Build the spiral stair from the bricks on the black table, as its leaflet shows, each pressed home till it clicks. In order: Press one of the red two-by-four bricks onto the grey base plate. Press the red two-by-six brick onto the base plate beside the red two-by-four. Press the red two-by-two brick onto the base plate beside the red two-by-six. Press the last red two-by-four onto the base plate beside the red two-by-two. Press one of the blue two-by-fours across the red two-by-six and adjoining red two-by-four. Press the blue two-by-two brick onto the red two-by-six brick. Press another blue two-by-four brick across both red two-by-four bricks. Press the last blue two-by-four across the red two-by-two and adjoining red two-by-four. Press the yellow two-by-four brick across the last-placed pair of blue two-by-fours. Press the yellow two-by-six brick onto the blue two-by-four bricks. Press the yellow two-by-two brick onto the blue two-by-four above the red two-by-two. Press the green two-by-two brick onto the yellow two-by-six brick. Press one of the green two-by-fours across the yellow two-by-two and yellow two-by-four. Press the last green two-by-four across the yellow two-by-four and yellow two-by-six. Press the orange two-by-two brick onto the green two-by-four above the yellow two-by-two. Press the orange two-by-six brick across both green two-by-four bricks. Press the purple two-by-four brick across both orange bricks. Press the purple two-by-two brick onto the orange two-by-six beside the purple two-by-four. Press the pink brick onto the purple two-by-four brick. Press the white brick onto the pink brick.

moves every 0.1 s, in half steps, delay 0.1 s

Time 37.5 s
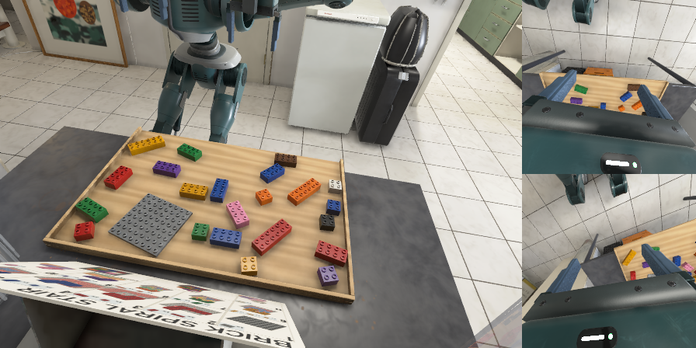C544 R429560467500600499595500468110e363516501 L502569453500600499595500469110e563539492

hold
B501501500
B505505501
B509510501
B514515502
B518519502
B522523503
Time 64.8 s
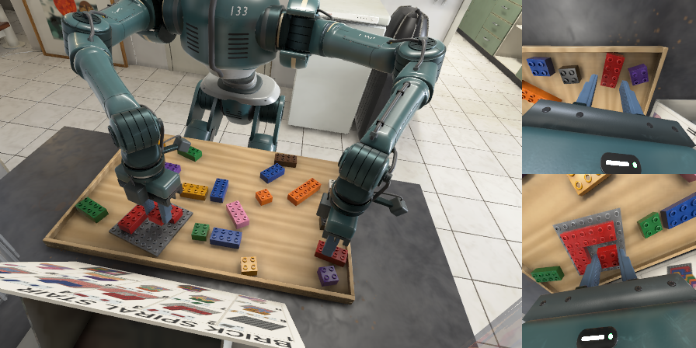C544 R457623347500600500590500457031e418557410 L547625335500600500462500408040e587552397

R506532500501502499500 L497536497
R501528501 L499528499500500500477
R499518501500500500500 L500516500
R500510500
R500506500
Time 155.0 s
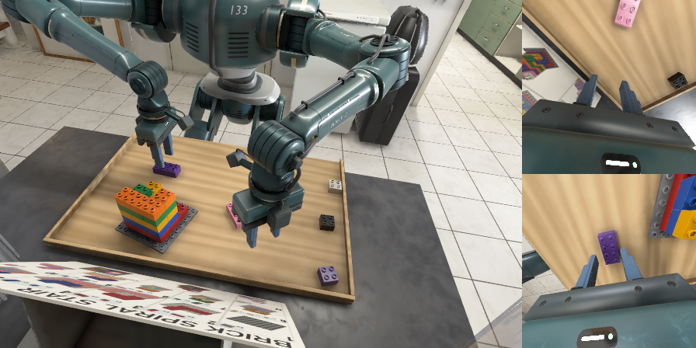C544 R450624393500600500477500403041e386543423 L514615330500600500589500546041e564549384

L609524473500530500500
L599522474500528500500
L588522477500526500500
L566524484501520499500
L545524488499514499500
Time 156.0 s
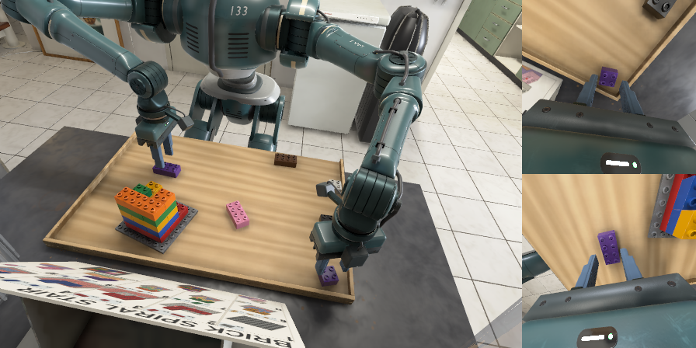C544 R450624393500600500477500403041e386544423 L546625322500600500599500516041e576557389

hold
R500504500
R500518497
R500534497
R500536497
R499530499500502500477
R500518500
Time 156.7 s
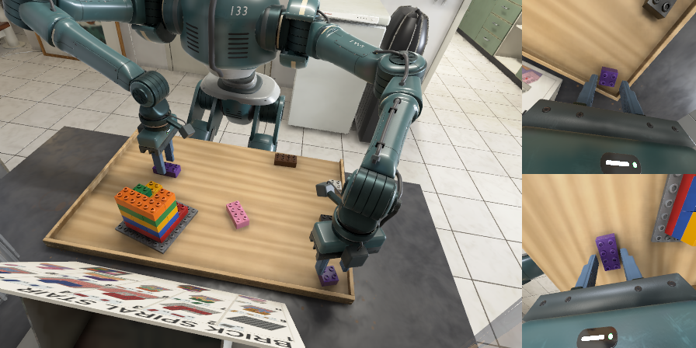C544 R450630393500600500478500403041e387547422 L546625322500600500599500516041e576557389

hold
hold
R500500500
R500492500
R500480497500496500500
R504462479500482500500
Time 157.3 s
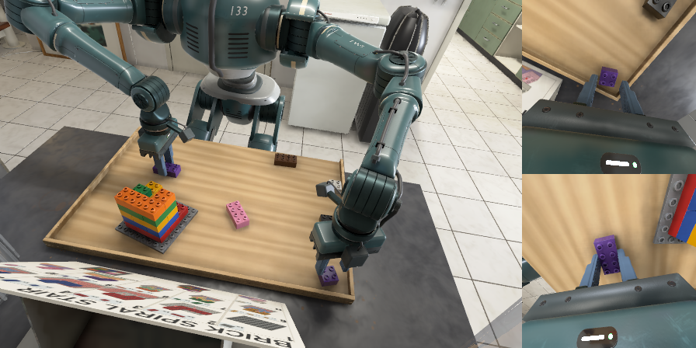C544 R450631393500600500477500403031e387548422 L546625322500600500599500516041e576557389

R507446459500466500500
R511430443500454500500
R512426436500446500500
R514434432499442499500e532480487
R514446429499440499500
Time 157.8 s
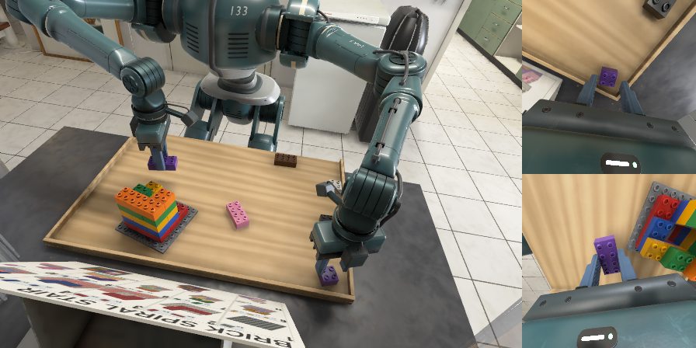C544 R452616381500600500510500401031e391543421 L546625322500600500599500516041e576557389

R514452426499438501500
R514458426499438501500
R514462426499438499500
R514466426499438499500
R514472432497442500500
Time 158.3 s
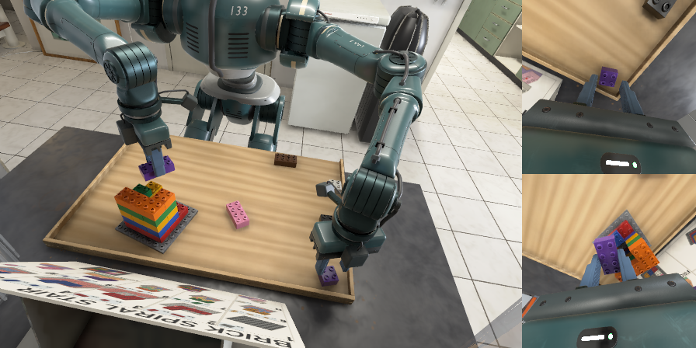C544 R455603361500600500563500422031e404543415 L546625322500600500599500516041e576557389

R511482441499448501500
R510500453499460501500
R507516467497472500500
R501520482497484500500
R499516493500494500500
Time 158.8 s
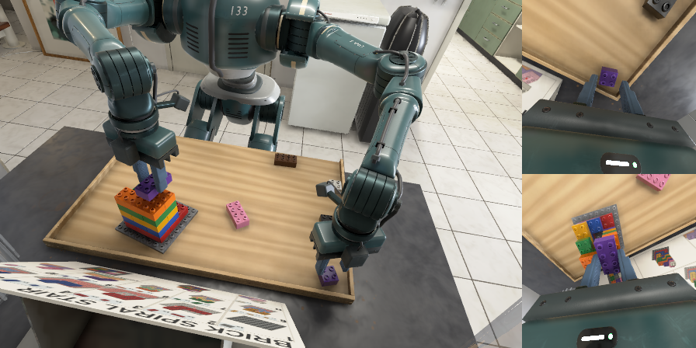C544 R458600347500600500589500455031e419546411 L546625322500600500599500516041e576557389

hold
R500502500
hold
R500500500
L500504500
R504506496500502500500 L500516497
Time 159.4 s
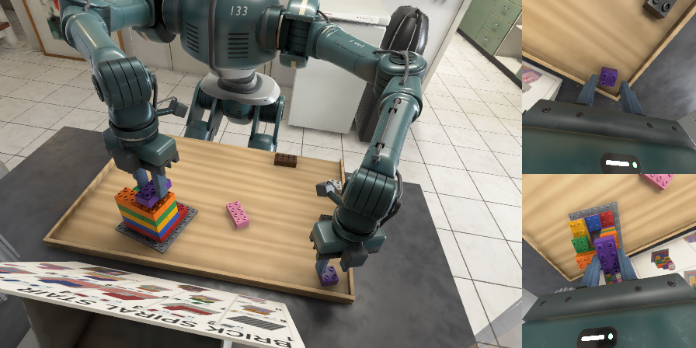C544 R458602346500600500591500458031e419548410 L546625322500600500599500516041e576557389

R507510493 L500530497500498500500e493510496
R506510494 L500536500e491506494
R501508499 L500530500500500500477e494506497
R500506500 L500516500e497508497
R500506500
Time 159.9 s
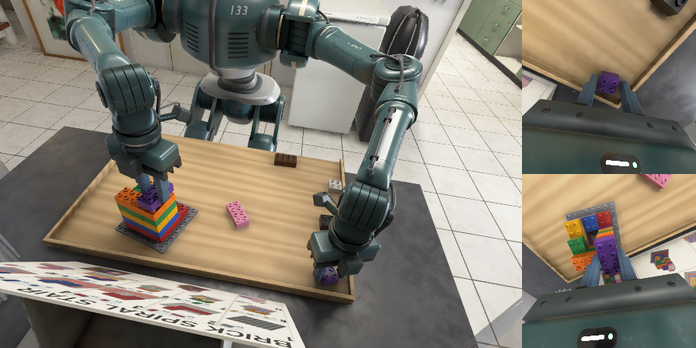C544 R459604345500600500590500457031e421549410 L546632321500600500599500517041e575559388

R500506500
R500506500
R500512500
R500522503501500501500
R500530503
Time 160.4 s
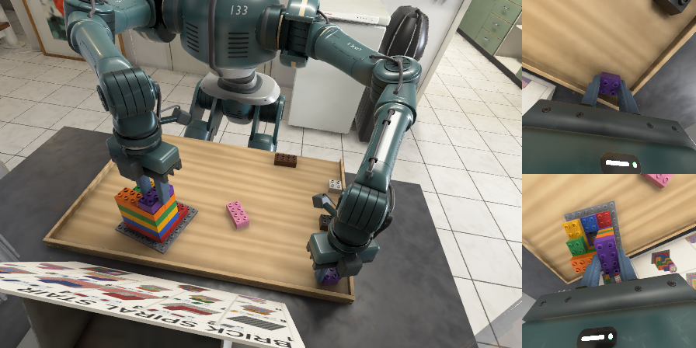C544 R459605345500600500590500457031e421550410 L546632321500600500599500517031e575559388

R500538503
R500534503
hold
hold
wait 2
L499504496
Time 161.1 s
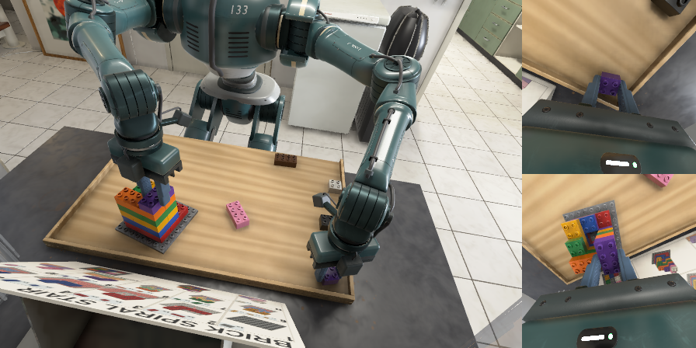C544 R459606345500600499590500457031e421550410 L546632322500600500599500517031e575559388

hold
L499504496
hold
hold
R500518503
R500506500503500500510
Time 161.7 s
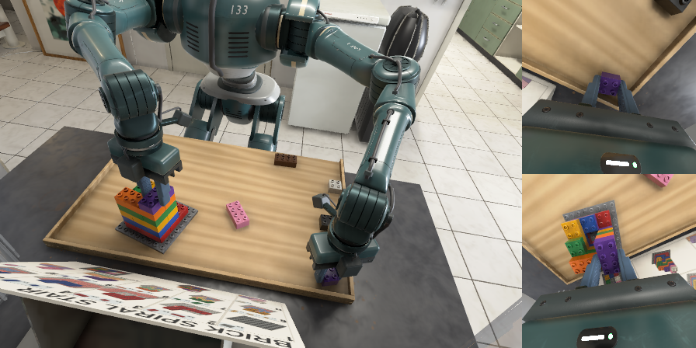C544 R459606345500600499590500457031e421550410 L545633321500600500599500517031e574559388

R500502500
hold
hold
R500496500 L501500499
R500478500 L500492500
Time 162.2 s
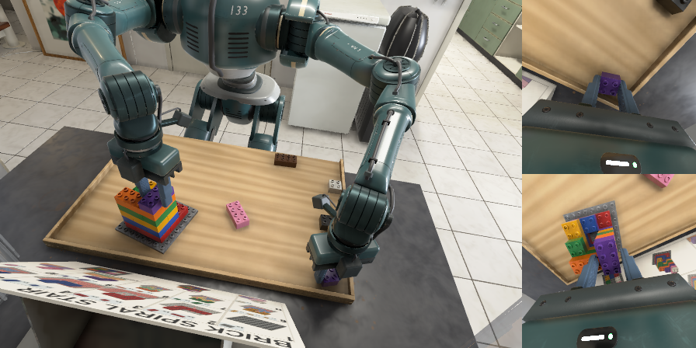C544 R459607345500600500590500456041e421550410 L545633321500600500599500517031e574559388

R497460506 L494482503500498500500
R485460530 L466472509500490500500
R466474557 L434466516500480500500
R454490578 L407460523500474500500
R448502592e389476542 L395456526500470500500e465472487
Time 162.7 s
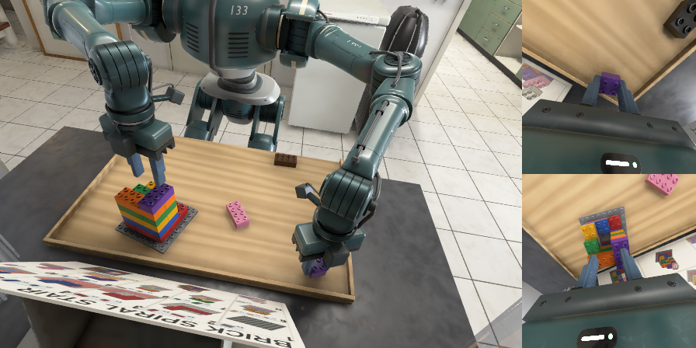C544 R454599354500600500590500457041e412545412 L536626323500600500596500527031e574557388

R448510598 L391454527500470500500e455466483
R447514599 L390454526500470500500
R445516598 L391454527500468500500
R447516596 L391454527500468500500
R451516589 L391454527500468500500
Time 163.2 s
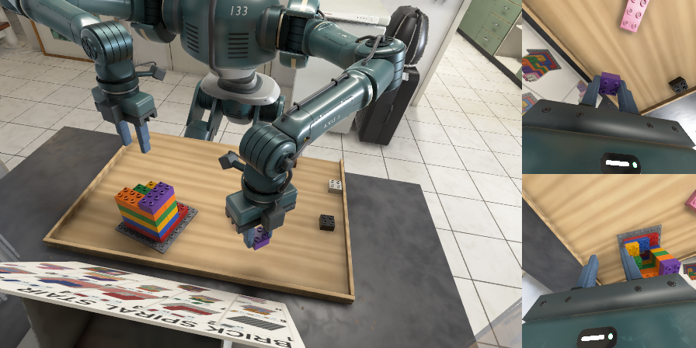C544 R440601380500600499590500457041e384541425 L506613331500600500584499554031e561549383

R457518578 L391454527499468501500e428470491
R468522558 L393454526499470501500
R479522541 L393456526500470500500
R490514521 L390460526500468500500
L390462526499468501500
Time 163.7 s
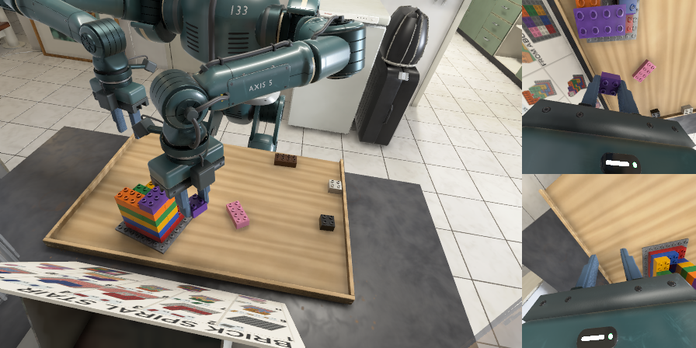C544 R432606396500600500590500457041e370543438 L476601339500600501565499576031e541543381

L398470526499470501500e408486513
L410482523500474500500e414492519
L431500516500482500500
L452516512499488501500
L477522506499492501500
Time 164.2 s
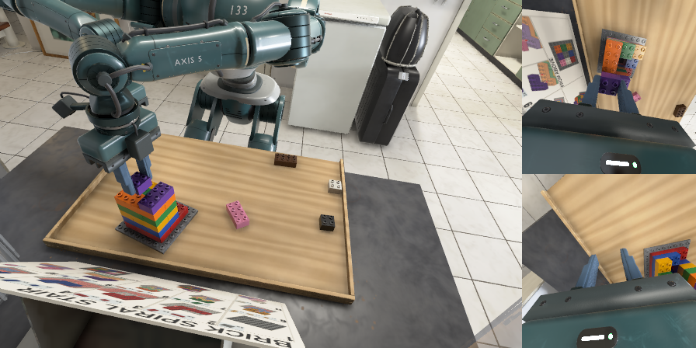C544 R431607396500600500590500457041e370543438 L452596345500600501546499589031e517541385

L493516501
L500508500
hold
hold
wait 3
L501498501
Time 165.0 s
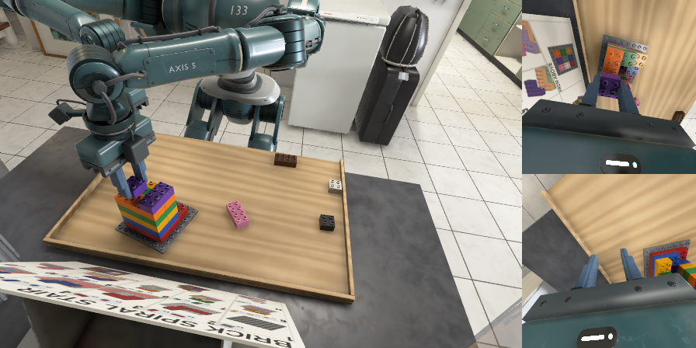C544 R431607396500600500590500457041e370543438 L450599346500600500543500590031e515543385

hold
hold
hold
L497512503
L496524504501500501500
L499530501
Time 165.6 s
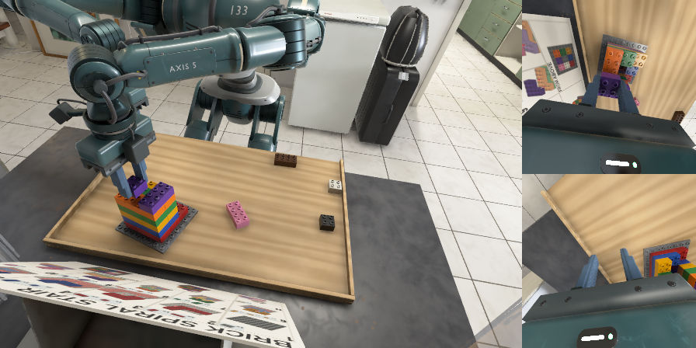C544 R431607396500600500590500457041e370543438 L450600346500600500543500590031e515543385

L503528500
L503520500
L500510500
L500506500
L500506500
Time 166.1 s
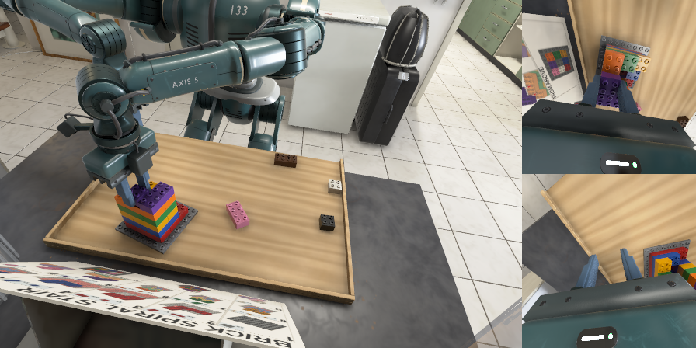C544 R431607396500600500590500457041e370543438 L450606346499600501543500590031e516546384

L500508500
L500514500
L501518501
L501522501
L501518501501500499500
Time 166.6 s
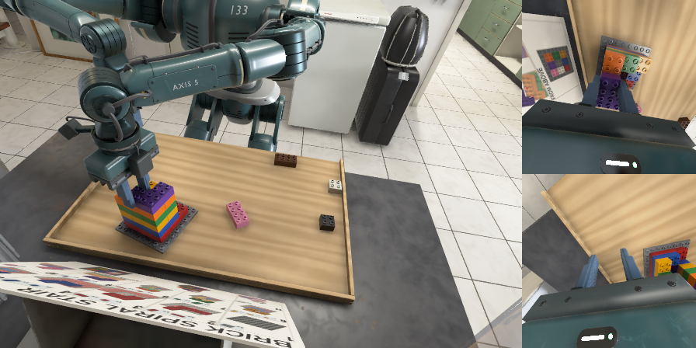C544 R431606396500600500590500457041e370543438 L450607346499600500543500590031e516547384

hold
hold
L500512500
L500504500500500500510
R499500499
hold
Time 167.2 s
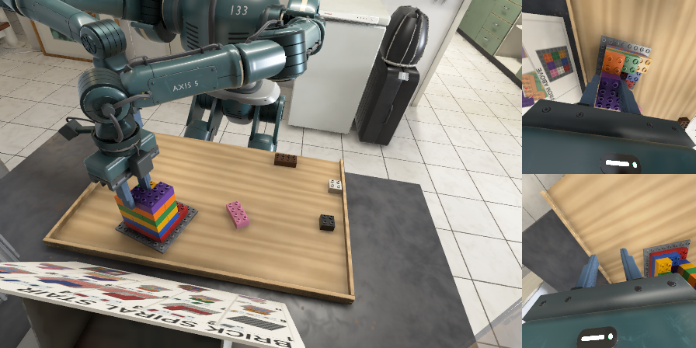C544 R431607396500600500590500457041e370543438 L450607346499600501543500590039e516547384

L500498500
L500494500
L501474499e494480503
L506454500499502499500
L533458507499512499500
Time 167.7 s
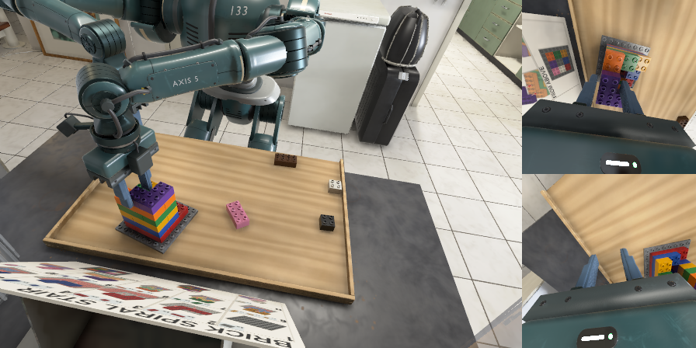C544 R431607396500600500590500457041e370543438 L450604346499600500543500590041e516546384

L564474515500524497500
L589490521501534499500
L598504526501540501500
L598524526501540501500e609498498
L592544524501538499500e595506504
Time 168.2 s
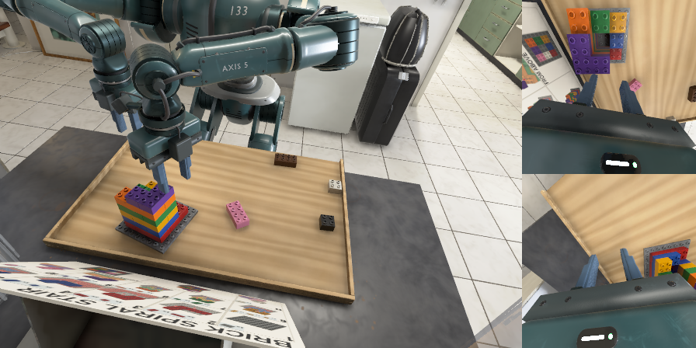C544 R431607396500600500590500457041e370543438 L471600351499600500566501575041e537540382

L585562522501534499500
L578572521501532499500
L571570519501528499500
L561560515501524499500
L547548512500520500500
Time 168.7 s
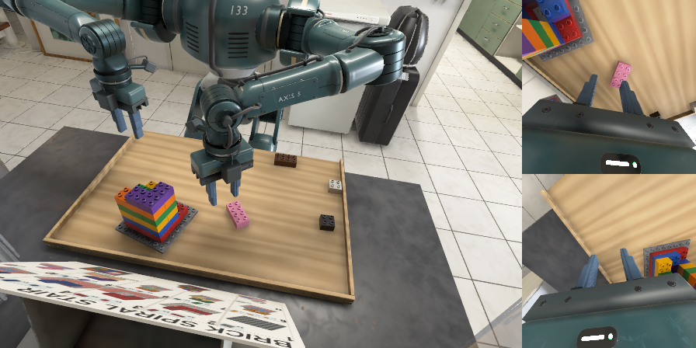C544 R431607396500600500590500457041e370543438 L492617356500600500586500552041e560546383

L535536510501514501500
L518524504
L504516501501502499500
L500508500
hold
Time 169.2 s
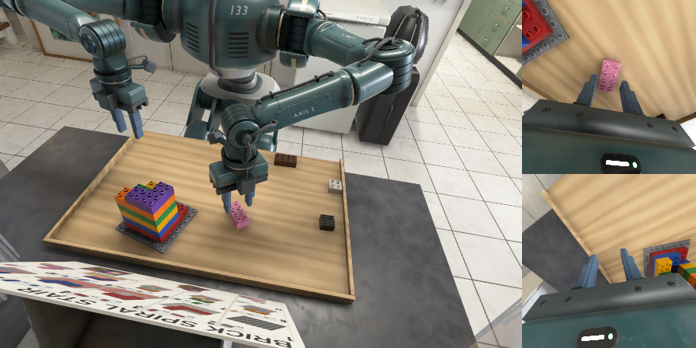C544 R431607396500600500590500457041e370543438 L498625358500600500590500544041e566550385

hold
hold
L500516500
L500534500500498500500e494506497
L500538500e493512496
L500530500499500501477e497514497
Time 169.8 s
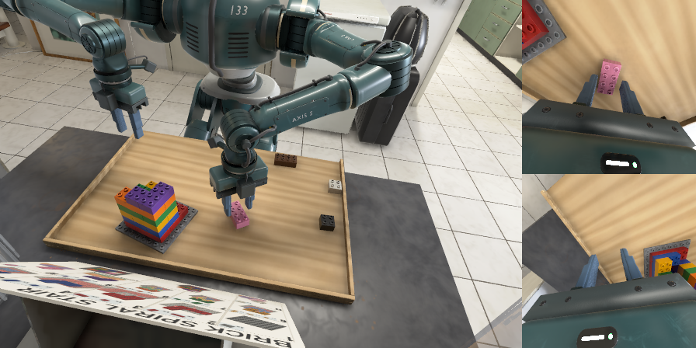C544 R431607396500600500590500457041e370543438 L499628358500600501590499544041e565551385

L500518500
L500506500500500500500
hold
L499500501
L500492500
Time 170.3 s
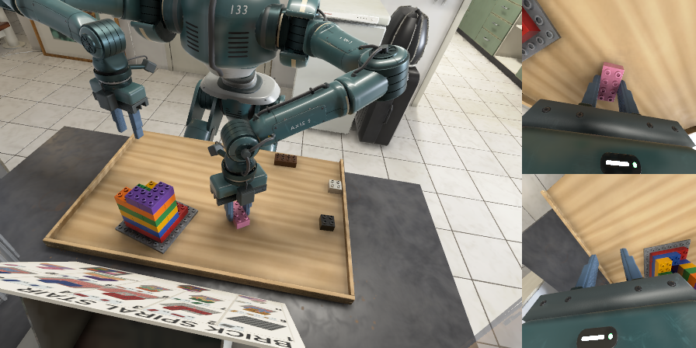C544 R431607396500600500590500457041e370543438 L498632358500600500590500544030e565553384

L497478500500502500500
L480458494500512500500
L460440489500526500500
L446426483500534500500
L439418482500538500500
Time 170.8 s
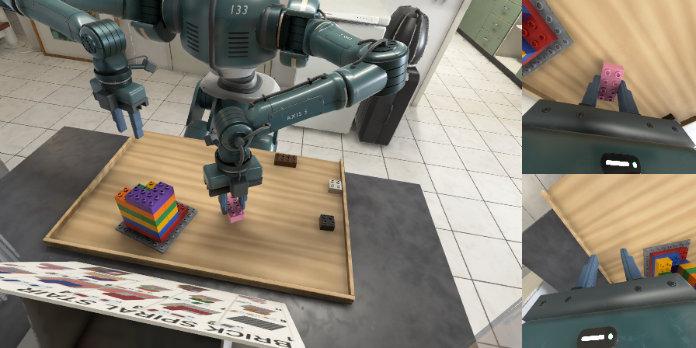C544 R431607396500600500590500457041e370543438 L494624357500600500594500535030e562550384

L439414482500540500500e442462493
L436416482500542500500
L429424481500546500500
L424436478500550500500
L424452478500550500500
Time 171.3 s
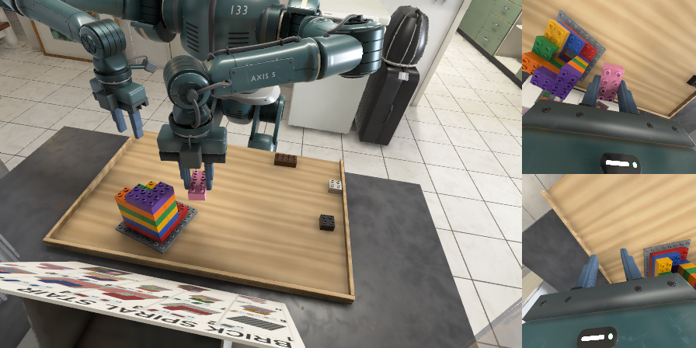C544 R431607396500600500590500457041e370543438 L477601352500600500600500496030e546542382

L429470481500548500500
L443494483499538501500
L460514489499526501500
L480518494499514499500
L494514497
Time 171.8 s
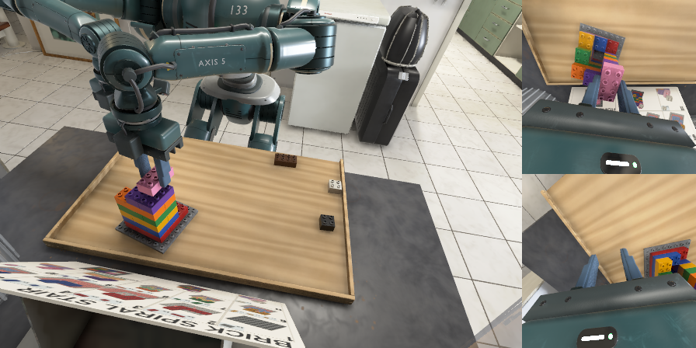C544 R431607396500600500590500457041e370543438 L460596348500600501591500459030e527543382

L500510500499500501500
hold
hold
hold
L501508496
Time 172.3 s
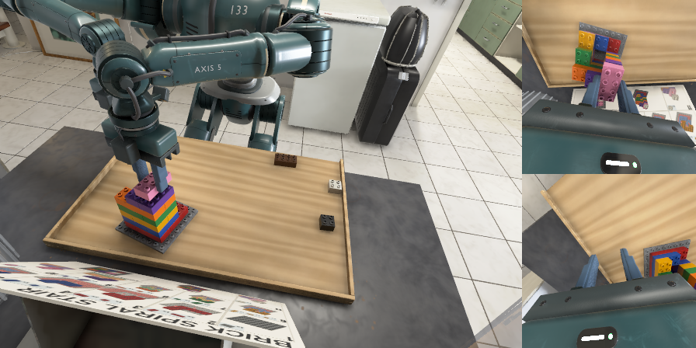C544 R431607396500600500590500457041e370543438 L459598347500600500590500457030e526544382

L503518491e497502500
L501516493
L499508499
L500506500
L500506500
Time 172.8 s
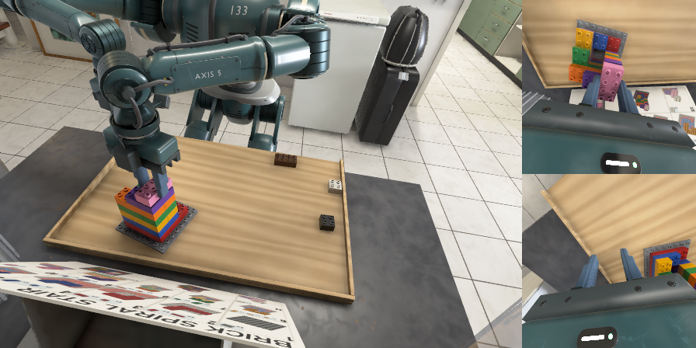C544 R431607396500600500590500457041e370543438 L459601346500600500590500457030e526544382

L501514501
L501524501
L501534501501502499500
L503540503
L503536503
hold
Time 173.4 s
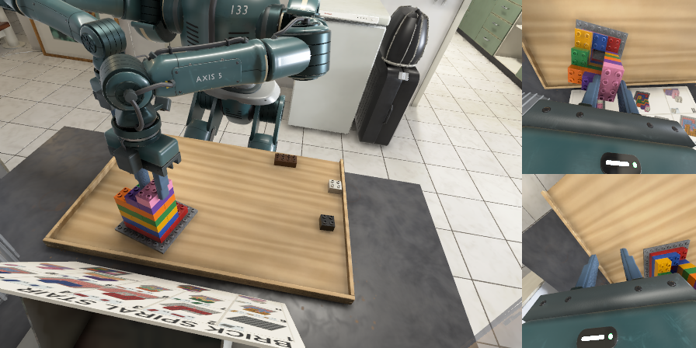C544 R431606397500600500590500457041e370543438 L459602346499600499590500457030e526545382

hold
L501518501
L500506500501500499510
L500502500
hold
hold
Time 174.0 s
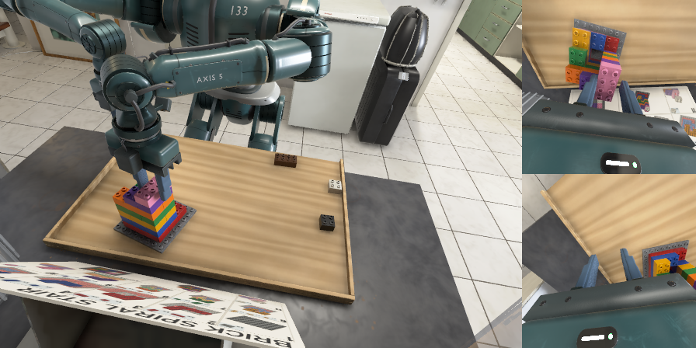C544 R431607396500600500590500457041e370543438 L459602346499600499590500457040e526545382

L500496500
L503476500
L507458501501502499500
L534458511501512499500
L565474525500524500500e576476497
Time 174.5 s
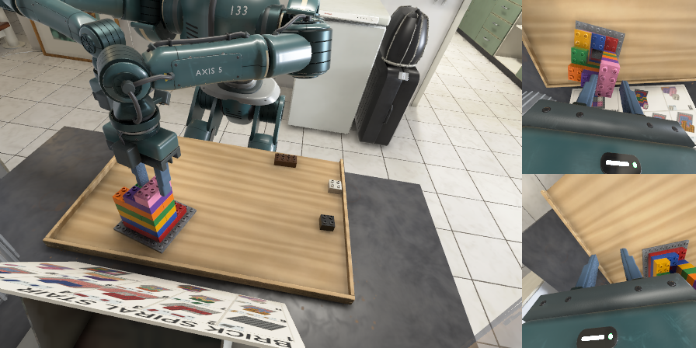C544 R431606396500600500590500457041e370543438 L460598346500600500590500456040e526544382

L591496533501532501500e607484499
L602516539501536501500
L605528539500538500500
L605532542501538499500
L605532542501538499500
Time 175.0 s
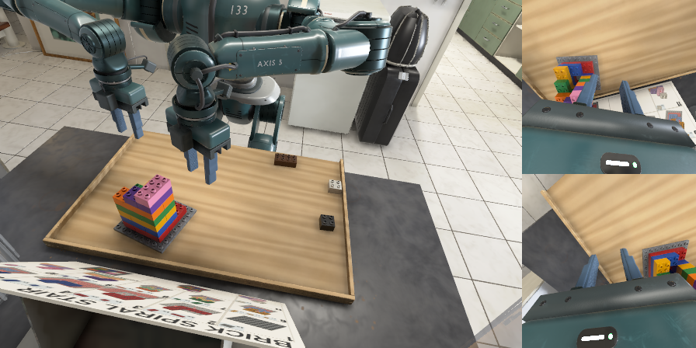C544 R431607396500600500590500457041e370543438 L483597355500600499573500432040e554542383

L606532540503538500500e606520538
L608534542503538500500e601518546
L608534542501538499500
L605534542501538499500
L605534542501538499500
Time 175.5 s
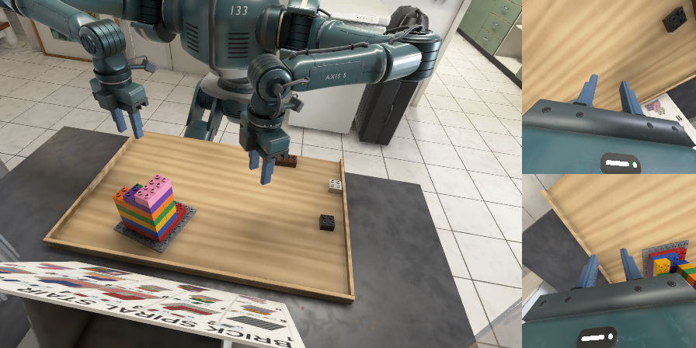C544 R431607396500600500590500457041e370543438 L512606366500600500545500411040e583547394

L603532540501538499500
L605532539501538499500
L605532539500538500500
L603532540500536500500
L595532538501534499500
